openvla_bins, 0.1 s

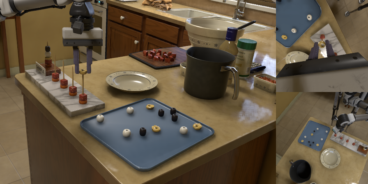R -165 -68 937, -4 95 31, -96 5 -27, 24. Camera 466, 7 -91 -41

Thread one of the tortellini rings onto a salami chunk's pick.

127 134 131 128 128 128 50
